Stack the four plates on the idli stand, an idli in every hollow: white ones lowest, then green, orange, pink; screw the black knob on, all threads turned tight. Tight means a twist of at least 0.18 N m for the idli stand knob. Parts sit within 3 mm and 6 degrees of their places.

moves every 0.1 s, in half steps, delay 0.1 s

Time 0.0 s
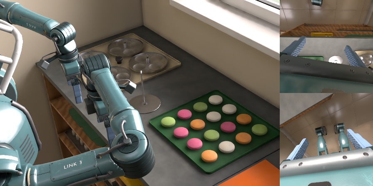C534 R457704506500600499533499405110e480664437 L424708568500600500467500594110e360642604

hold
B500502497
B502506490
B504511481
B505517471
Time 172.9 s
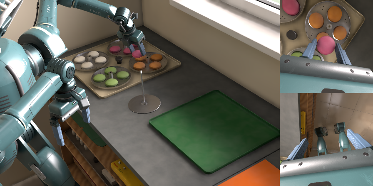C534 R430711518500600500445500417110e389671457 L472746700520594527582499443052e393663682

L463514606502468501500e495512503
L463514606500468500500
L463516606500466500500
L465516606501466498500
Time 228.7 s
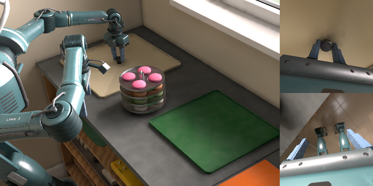C534 R436711553500600499498499400110e433671480 L451762712500600500584500445032e381693686

L501466496
L504448485500498500500
L511438468500490500500
L518438449500480500500
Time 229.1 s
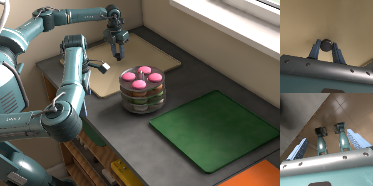C534 R436711554500600499498499400110e433671480 L451756711500600500584500446032e380692687

L523444430500472500500
L530448415499468502500
L531448409498466501500
L531448411498466501500
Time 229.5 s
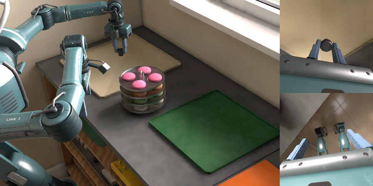C534 R436711553500600499498499400110e433671480 L456743696500600501593500463032e381690687

L531448411498466499500
L531450409500464500500
L529450408499466502500
L529450408498466501500
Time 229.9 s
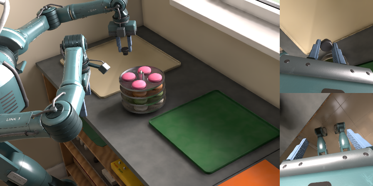C534 R436711553500600499498499400110e433671480 L463731676500600501599500488032e388690684

L530452413498464501500
L530460413499464502500
L531472409499466502500e552486469
L532486405500466500500e553478467
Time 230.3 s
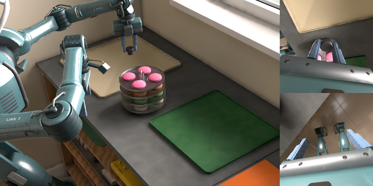C534 R436711554500600499498499400110e433671480 L470720654500600500598500518032e403688677

L533498403498464499500
L531504411498466501500
L524506426499472502500e540488467
L517506445500478500500e527486476
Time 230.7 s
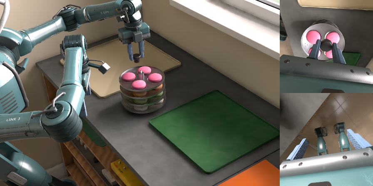C534 R436711553500600499498499400110e433671480 L476719636499600500592500540032e412686670

L513502462501484498500e517496482
L509504475500490500500e514502487
L505504489e505502495
hold
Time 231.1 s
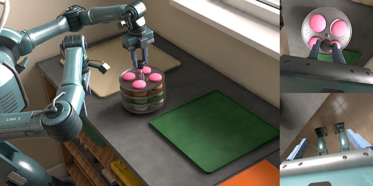C534 R436711553500600499498499400110e433671480 L479720627500600501586500551032e417685665

L499502502
hold
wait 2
L499502502
L499506502
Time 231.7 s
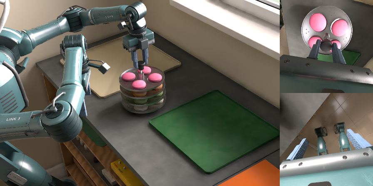C534 R436711553500600500498499400110e433671480 L479721627500600500586500552032e417685665

L497510503
L498510501
L499510502
L500512500
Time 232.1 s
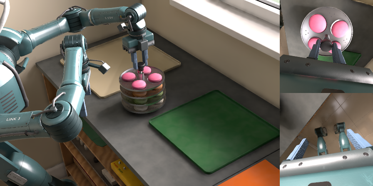C534 R436711553500600499498499400110e433671480 L479723627500600500586500552032e416686666

L500512500
L500510500
L500508500
L500500500
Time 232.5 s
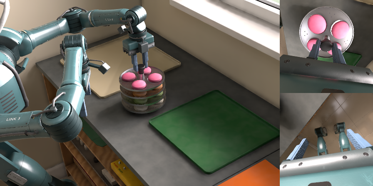C534 R436711553500600500498500400110e433671480 L478725627500600501586500552032e416687666

hold
hold
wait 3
L502500501498500499500
L502502499498508499500
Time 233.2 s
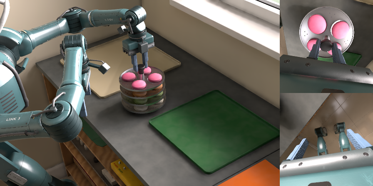C534 R436711553500600500498500400110e433671480 L478725627500600500586500552032e416687666

L502502499498544499500
L502502499498582499500
L502502499499600498500
L502502499499604498500
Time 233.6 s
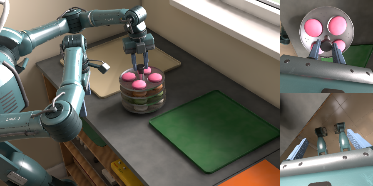C534 R436711554500600499498499400110e433671480 L478725627499600500600501503032e416687666

L502502499499606498500
L502502499499604496500
L502502499497606495500
L502502499497602495500
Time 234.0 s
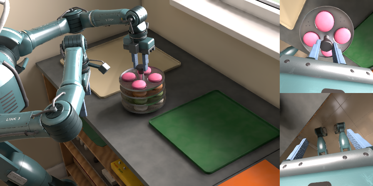C534 R436711553500600500498500400110e433671480 L479725627499600501572501430032e417687666

L502502499497602495500
L502502499497600497500
L501502498495576496500
L501502498495548496500
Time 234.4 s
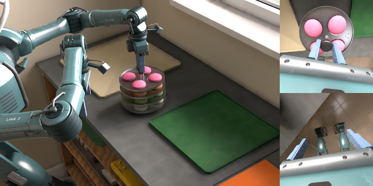C534 R436711553500600500498500400110e433671480 L479725627499600501516502401032e417686666

L501502498496536499500
L501502498496534499500
L501502498496534499500
L501502498498534499500
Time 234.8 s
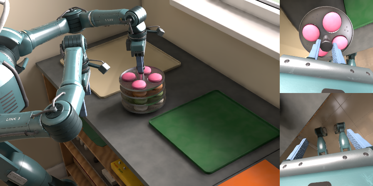C534 R436711553500600500498500400110e433671480 L479725627500600501484501401032e416687666

L501502498498534501500
L501502498498536499500
L501502498498534499500e497494503
L500502500498534499500
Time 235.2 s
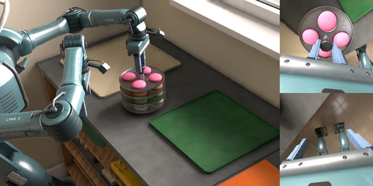C534 R436711554500600499498499400110e433671480 L479725627500600501459500409032e416686666

L500502500498534499500
L501502498498538499500
L501502498498564499500
L501502498498590499500
